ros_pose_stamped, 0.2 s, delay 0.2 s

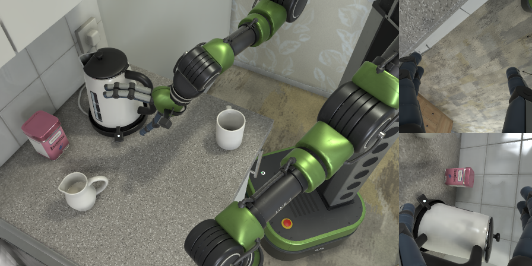R 714 25 179, 90 -24 -35, 34 -9 94, 126, tips 0 -88 138, 12 86 139, -12 86 139. L 587 457 63, 13 5 -99, -99 -8 -13, 126, tips 0 75 145, 12 -74 147, -12 -74 147. Camera 710 641 885, -18 -57 -80, -96 29 0
right_pose: {position: {x: 0.7135, y: 0.0250, z: 0.1792}, orientation: {x: 0.652, y: 0.500, z: 0.346, w: 0.452}}
right_gripper: {position: 0.1261}
right_thumb: {thumb_x: 0.0000, thumb_y: -0.0876, thumb_z: 0.1378}
right_index: {index_x: 0.0115, index_y: 0.0857, index_z: 0.1388}
right_middle: {middle_x: -0.0115, middle_y: 0.0859, middle_z: 0.1391}
left_pose: {position: {x: 0.5872, y: 0.4568, z: 0.0629}, orientation: {x: -0.734, y: 0.676, z: -0.032, w: 0.061}}
left_gripper: {position: 0.1261}
left_thumb: {thumb_x: 0.0000, thumb_y: 0.0752, thumb_z: 0.1454}
left_index: {index_x: 0.0115, index_y: -0.0741, index_z: 0.1465}
left_middle: {middle_x: -0.0115, middle_y: -0.0741, middle_z: 0.1465}

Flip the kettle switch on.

finished: true
